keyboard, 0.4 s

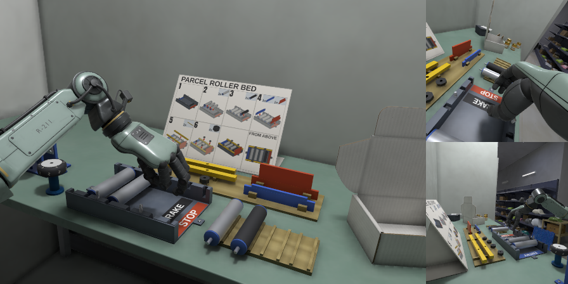R -87 371 698, 18 96 24, 91 -7 -41, 43, tips 20 25 148, 31 87 150, 8 87 150, -13 48 79. Camera 1283, 2 35 93, 100 -6 0

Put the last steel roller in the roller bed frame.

> d77 r1 s33 k4 l4
